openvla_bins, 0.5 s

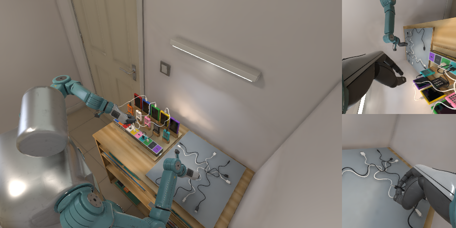R 111 351 1017, 0 47 89, 95 27 -14, 0, tips 16 38 105, 19 53 107, 6 45 63. L -208 27 998, 57 8 82, -64 -59 50, 0, tips 15 -35 124, 16 -56 126, 6 -43 74. Base. Camera 1843, 9 -70 -71

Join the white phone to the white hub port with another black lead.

115 95 101 138 95 89 0 128 128 128 128 128 128 128 128 128 132 147 128 134 138 126 0 129 123 127 129 134 126 128 128 127 128 128 128
